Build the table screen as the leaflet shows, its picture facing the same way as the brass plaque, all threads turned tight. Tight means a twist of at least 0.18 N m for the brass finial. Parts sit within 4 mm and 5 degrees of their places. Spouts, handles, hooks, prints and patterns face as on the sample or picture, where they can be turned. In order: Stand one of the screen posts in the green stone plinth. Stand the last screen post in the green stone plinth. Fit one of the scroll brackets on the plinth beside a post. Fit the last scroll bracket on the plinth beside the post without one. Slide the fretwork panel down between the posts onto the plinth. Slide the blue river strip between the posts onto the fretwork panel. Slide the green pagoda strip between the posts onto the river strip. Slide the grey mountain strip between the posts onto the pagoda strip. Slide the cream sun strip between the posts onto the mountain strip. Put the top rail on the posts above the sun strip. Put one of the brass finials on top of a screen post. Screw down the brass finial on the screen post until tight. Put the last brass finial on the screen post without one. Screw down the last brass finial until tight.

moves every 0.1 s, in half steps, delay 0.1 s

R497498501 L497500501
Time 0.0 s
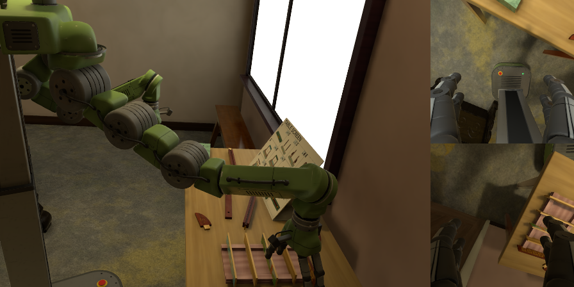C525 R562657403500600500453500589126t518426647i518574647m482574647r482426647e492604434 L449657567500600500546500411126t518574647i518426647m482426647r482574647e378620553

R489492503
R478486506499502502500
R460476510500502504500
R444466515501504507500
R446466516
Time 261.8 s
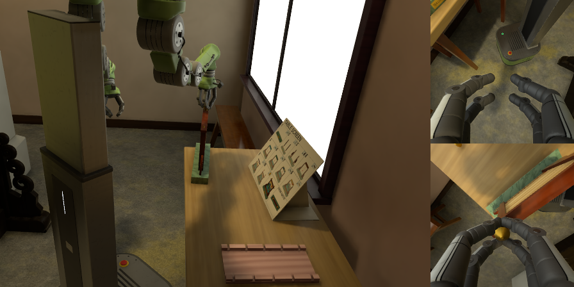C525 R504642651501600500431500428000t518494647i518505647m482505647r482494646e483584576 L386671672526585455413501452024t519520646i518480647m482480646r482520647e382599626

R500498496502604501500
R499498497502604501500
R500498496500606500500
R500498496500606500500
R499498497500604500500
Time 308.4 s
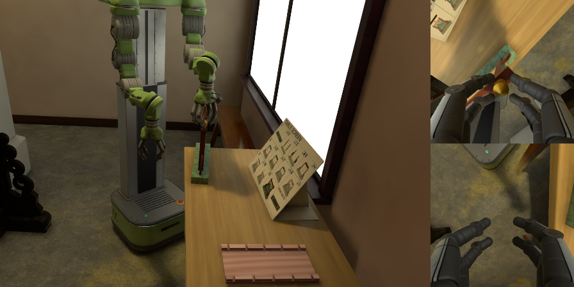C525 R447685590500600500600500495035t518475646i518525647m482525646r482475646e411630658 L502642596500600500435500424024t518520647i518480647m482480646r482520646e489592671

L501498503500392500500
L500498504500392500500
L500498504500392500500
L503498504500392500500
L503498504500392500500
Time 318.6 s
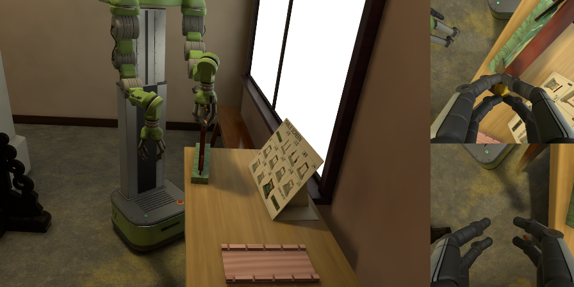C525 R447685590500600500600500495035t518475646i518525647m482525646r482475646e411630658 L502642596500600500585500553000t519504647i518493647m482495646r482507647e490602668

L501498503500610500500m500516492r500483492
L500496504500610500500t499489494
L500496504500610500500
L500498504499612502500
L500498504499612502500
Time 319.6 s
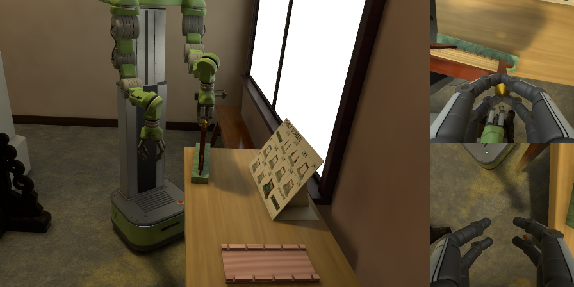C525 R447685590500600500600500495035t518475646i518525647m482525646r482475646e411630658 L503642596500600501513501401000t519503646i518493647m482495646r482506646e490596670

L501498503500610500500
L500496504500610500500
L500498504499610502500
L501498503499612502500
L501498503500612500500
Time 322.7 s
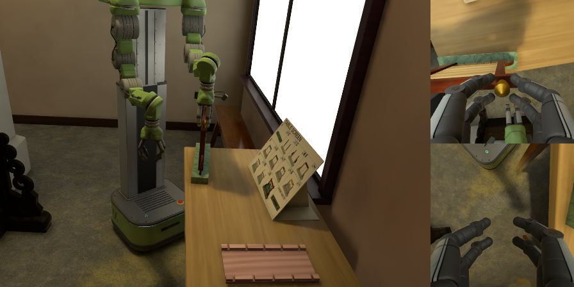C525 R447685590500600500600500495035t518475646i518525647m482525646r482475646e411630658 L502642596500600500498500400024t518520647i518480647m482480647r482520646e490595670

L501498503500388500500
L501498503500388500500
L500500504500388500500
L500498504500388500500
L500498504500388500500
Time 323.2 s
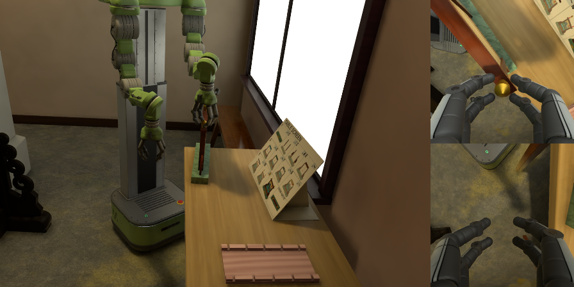C525 R447685590500600500600500495035t518475646i518525647m482525646r482475646e411630658 L502642596500600500584500446024t518520647i518480647m482480647r482520646e490599670

L501498503500388500500
L501498503500388500500
L500498504500386500500
L500498504500388500500
L500496504500392500500t500497500i500503500m500503500r500498500
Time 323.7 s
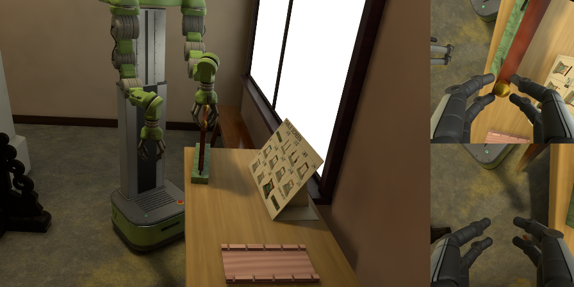C525 R447685590500600500600500495035t518475646i518525647m482525646r482475646e411630658 L502642596500600500590500544024t518520647i518480647m482480647r482520646e490602669

L501498503498410499500t500495500i500505500m500505500r500496500
L501498503498434499500t500495500i500505500m500505500r500496500
L500500504500464500500t500495500i500505500m500505500r500496500
Lt500495500i500505500m500505500r500495500
L500498504t500495500i500505500m500505500
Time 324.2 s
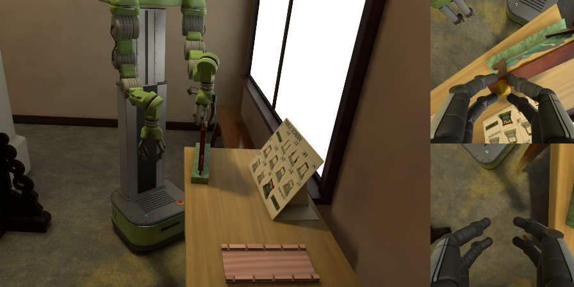C525 R447685590500600500600500495035t518475646i518525647m482525646r482475646e411630658 L502642596500600500549500587012t518514647i518486647m482486647r482516646e490603668

Lt500495500i500505500m500505500r500495500
Lt500495500i500505500m500505500r500495500
L500498504500504500500t500495500i500505500m500505500r500495500
L500498504500520500500t500500499i500505500m500505500r500495500
L500498504500544500500t500501499m500501499r500495500
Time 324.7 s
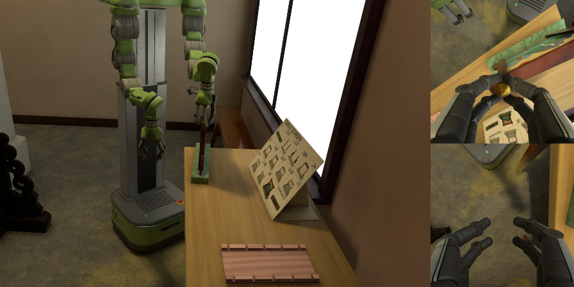C525 R447685590500600500600500495035t518475646i518525647m482525646r482475646e411630658 L502642596500600500551500586000t518508647i518492647m482492647r482509647e490603668

L501498503500572500500t500496498i500504498m500504498r500497498
L501498503500592500500t500491497i500509495m500510495r500491495
L500498504500602500500t500487495i500514492m500515493r500487493
L500498504500606500500t500487494i500517491m500516492r500484492
L500498504499606502500
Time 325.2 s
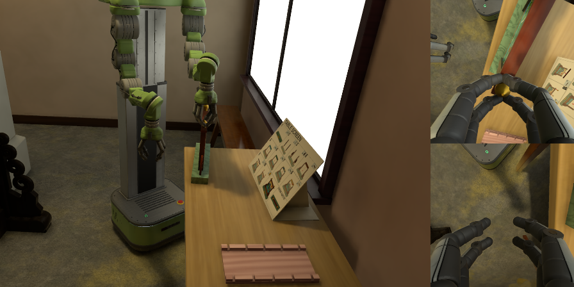C525 R447685590500600500600500495035t518475646i518525647m482525646r482475646e411630658 L502642596501600500596499529000t519505646i518494646m482496646r482507646e490602669

L501496503499604502500t500489495
L501496503500604500500
L501498503500606500500
L500498504500606500500
L500498504500604500500
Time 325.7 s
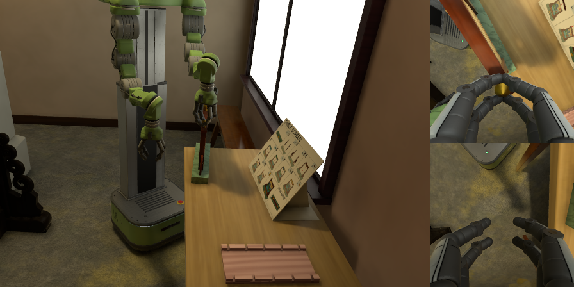C525 R447685590500600500600500495035t518475646i518525647m482525646r482475646e411630658 L502642596500600500579500438000t519505646i518494646m482496646r482507646e490599669

L499498502500604500500
L501496503500606500500
L500498504500606500500
L500498504499604502500
L499498502499604502500
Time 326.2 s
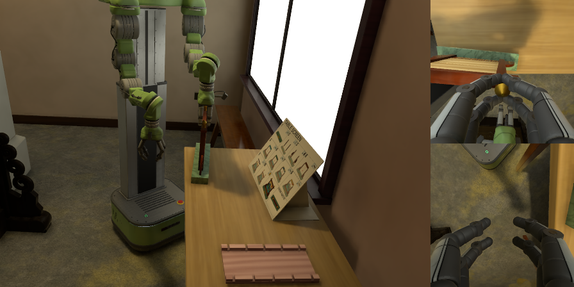C525 R447685590500600500600500495035t518475646i518525647m482525646r482475646e411630658 L502642596500600501496501400000t519505646i518494646m482496646r482507646e489596670

L501498503500604500500
L500498504498606499500
L500498504500606500500
L500498504500604500500
L501498503500604500500
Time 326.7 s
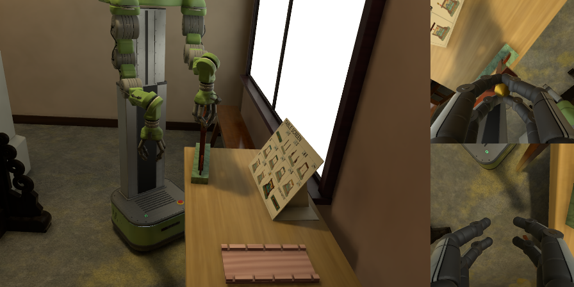C525 R447685590500600500600500495035t518475646i518525647m482525646r482475646e411630658 L502642596501600501416501445000t519505646i518494646m482496646r482507646e489592671

L501498503499606502500
L500496504499602502500i500516492r500485493
L500498504500584500500t499496497i500509495m500507496r500492496
L501498503500560500500t499507499i500496498m500494499r500504499
L498496504500532500500t500514501i500487500m500485501r500512501
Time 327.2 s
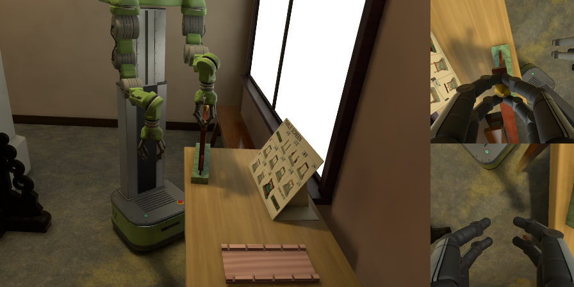C525 R447685590500600500600500495035t518475646i518525647m482525646r482475646e411630658 L503642596500600500404500527000t519505646i518494646m482495646r482507646e489588672

L500496504500512500500t500514501i500487501m500485501r500512501
Lt500510501i500489501m500486501r500510501
L501500503t500504500m500494500
Lt500501500i500498500m500498500
hold
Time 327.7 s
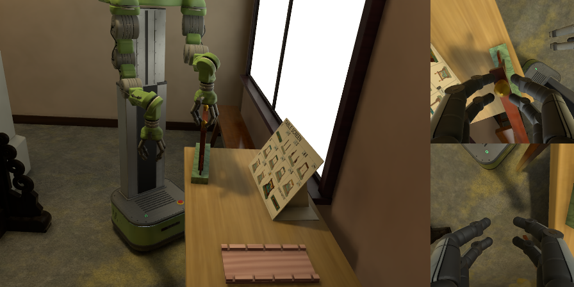C525 R447685590500600500600500495035t518475646i518525647m482525646r482475646e411630658 L502642596500600500407500536024t519521646i518480646m482479646r482520646e489587672

L500498504500496500500t500503500i500496500m500497500r500504500
L500498504500478500500t500504500i500495500m500496500r500505500
L500498504500452500500
L501498503500422500500
L501498503498400499500
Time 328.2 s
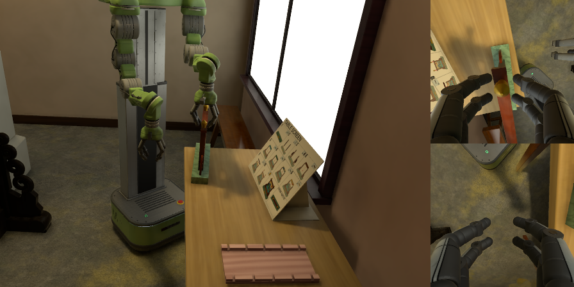C525 R447685590500600500600500495035t518475646i518525647m482525646r482475646e411630658 L502642596500600501401500513033t519524647i518476646m482476646r482525646e489587672

L501498503498390499500
L500500504500388500500
L500498504500388500500
L500498504500388500500
L500498504500386500500
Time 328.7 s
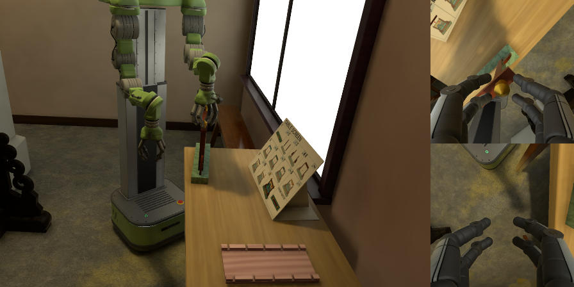C525 R447685590500600500600500495035t518475646i518525647m482525646r482475646e411630658 L502642596500600500435500424033t519525647i518475646m482475646r482525646e489592671

L501498503500386500500
L501498503500388500500
L501498503498388499500
L500498504498388499500
L498500504500388500500
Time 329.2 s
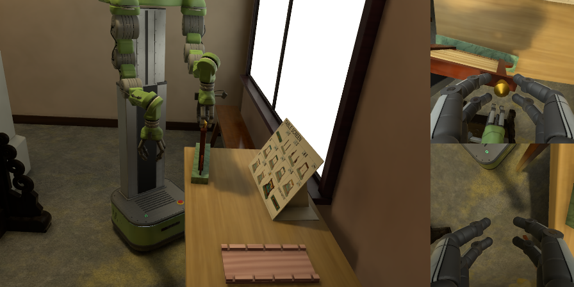C525 R447685590500600500600500495035t518475646i518525647m482525646r482475646e411630658 L503642596500600500531500405033t519525647i518475646m482475646r482525646e490597670

L500498504500386500500
L500498504500386500500
L501498503500388500500
L501498503500388500500
L500498504500388500500
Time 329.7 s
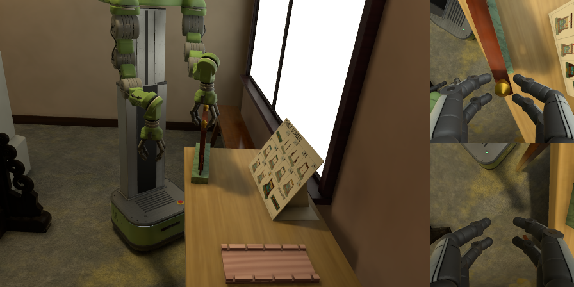C525 R447685590500600500600500495035t518475646i518525647m482525646r482475646e411630658 L502642596500600500597500477033t519525647i518475646m482475646r482525646e490600669

L500498504500388500500
L500498504500388500500
L501498503500388500500
L501498503500386500500
L500498504498386499500
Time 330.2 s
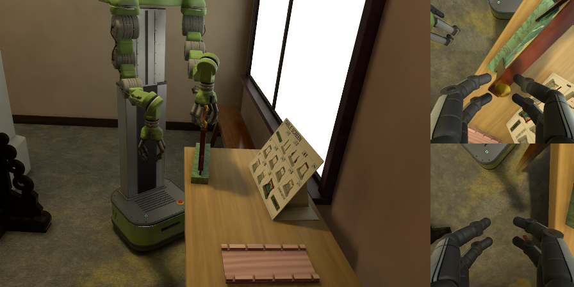C525 R447685590500600500600500495035t518475646i518525647m482525646r482475646e411630658 L502642596500600501570499571033t519525647i518475646m482475646r482525646e490602668

L500498504498388499500
L500498504500388500500
L500498504499386502500
L500500504500388500500
L501498503498388499500
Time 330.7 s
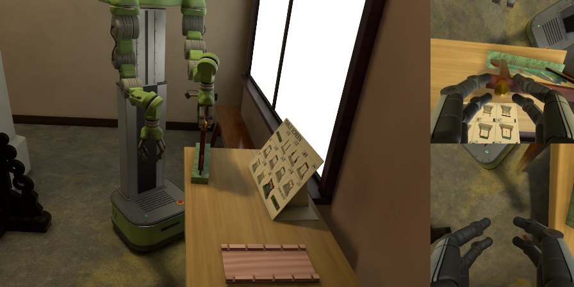C525 R447685590500600500600500495035t518475646i518525647m482525646r482475646e411630658 L502642596500600500476500597033t519525647i518475646m482475646r482525646e490604668

L500496504498392499500
L500496504500410500500
L502496505500434500500
L505498512500464500500
L508500518
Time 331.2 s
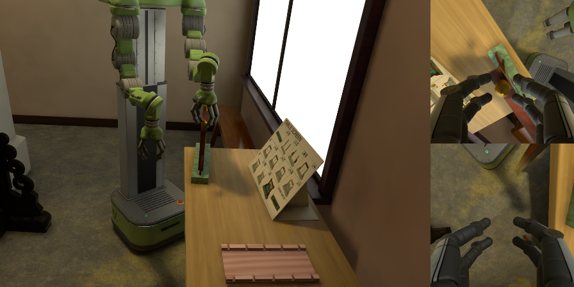C525 R447685590500600500600500495035t518475646i518525647m482525646r482475646e411630658 L503642596500600500414500551033t519525647i518475646m482475646r482525646e490604668

L511498522500498500500
L511496522
hold
L502498508
hold
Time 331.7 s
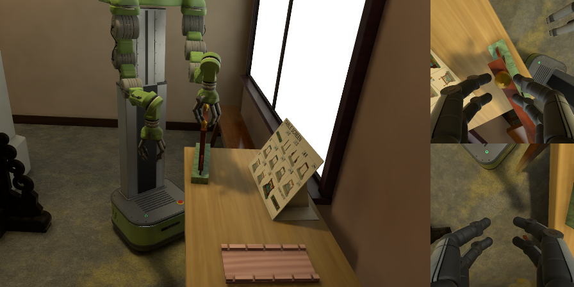C525 R447685590500600500600500495035t518475646i518525647m482525646r482475646e411630658 L505642599500600500413500549033t519525647i518475646m482475646r482525646e491607670

L500498504
Lt500497500i500502500m500502500r500498500
Lt500495500i500504500m500504500r500496500
Lt500495500r500496500
Lt500495500i500504500m500504500r500496500
Lt500499500i500504500m500504500r500496500
Lt500501500i500504500m500504500r500496500
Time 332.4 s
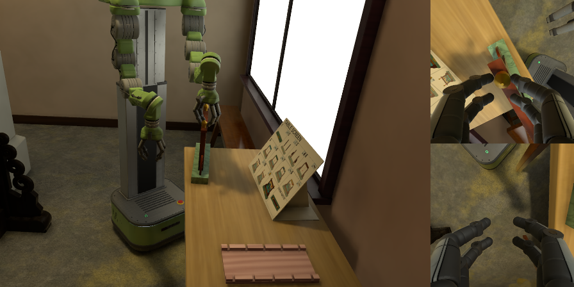C525 R447685590500600500600500495035t518475646i518525647m482525646r482475646e411630658 L505642599500600500413500549025t519520647i518479646m482479646r482521646e491607670

Li500499500m500504500r500496500
Lm500504500r500496500
Lm500504500r500496500
Lm500504500r500496500
Lm500504500r500496500
